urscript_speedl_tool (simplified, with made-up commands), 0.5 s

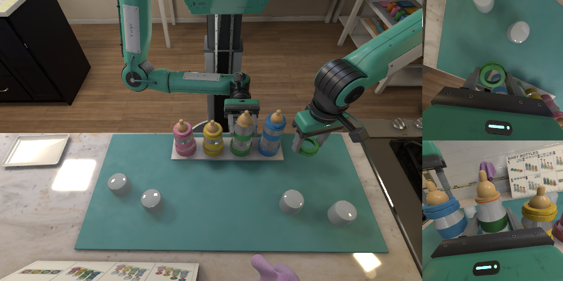R 87 560 450, -1 3 -100, -100 0 1, 59. L 248 515 367, 0 100 -1, -97 0 -26, 57. Base. Camera 668, -2 80 60, 100 2 0

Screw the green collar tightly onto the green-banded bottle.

right: speedl(in_tool([0.000, 0.000, 0.000, 0.00, 0.00, 0.00]), a=5)
right: rq_move(138)
left: speedl(in_tool([-0.102, 0.100, -0.128, 0.01, 0.00, -0.68]), a=5)
left: rq_move(145)
set_base([0.000, 0.000, 0.000])
